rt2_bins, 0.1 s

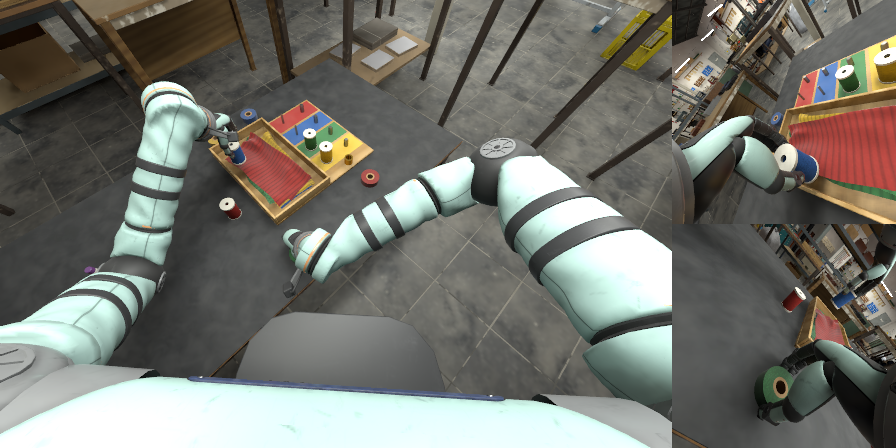R 340 113 16, 0 0 -100, 76 66 0, 45, tips 13 6 104, 18 63 105, 3 64 105. L 561 283 131, 0 0 -100, -100 -9 0, 29, tips 12 -17 104, 17 -59 105, 3 -59 105. Base. Camera 142 5 582, 44 3 -90, 5 -100 -1

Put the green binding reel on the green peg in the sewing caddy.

0 128 128 130 128 128 128 159 128 128 128 128 128 128 128 128 128 128 128 128 128 128 128 209 128 128 128 128 128 128 128 128 128 128 128 128
